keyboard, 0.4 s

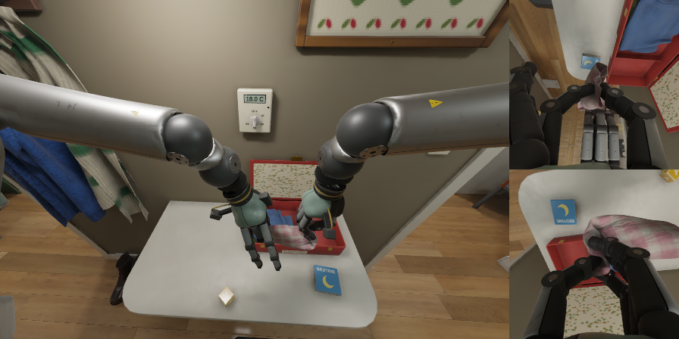R 157 416 252, 0 100 0, -99 0 10, 0, tips 0 1 140, 23 2 144, 0 17 150, -23 0 144. L 33 408 241, 41 91 -1, 4 0 100, 1, tips 0 13 144, 23 -78 145, 0 -6 144, -23 -89 140. Base. Camera 714, 0 64 77, 100 0 0

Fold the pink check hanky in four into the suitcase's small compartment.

R> d1 r2 s1 q3 L> d2 r16 j4 x1
